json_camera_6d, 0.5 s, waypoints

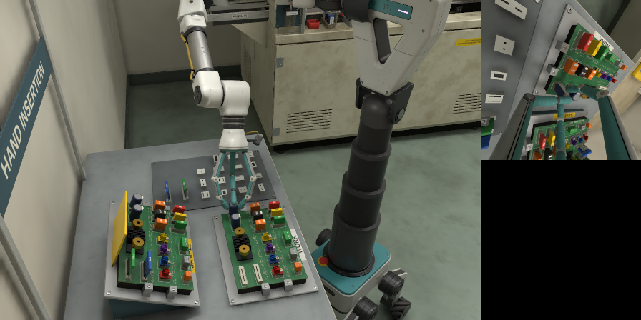R -19 119 1193, 0 99 10, 7 10 -99, 25, tips 0 19 187, 15 10 200, -17 9 201. Base. Camera 892, -1 -79 -61
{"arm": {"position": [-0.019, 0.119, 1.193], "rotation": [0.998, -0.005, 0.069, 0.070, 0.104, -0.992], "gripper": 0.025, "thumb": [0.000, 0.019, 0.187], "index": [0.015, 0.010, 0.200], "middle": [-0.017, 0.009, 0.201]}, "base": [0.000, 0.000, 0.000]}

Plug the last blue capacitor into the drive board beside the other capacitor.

{"arm": {"position": [-0.018, 0.128, 1.200], "rotation": [0.998, -0.004, 0.070, 0.070, 0.104, -0.992], "gripper": 0.013, "thumb": [0.000, 0.019, 0.187], "index": [0.003, 0.008, 0.197], "middle": [-0.004, 0.008, 0.198]}, "base": [0.000, 0.001, 0.000]}
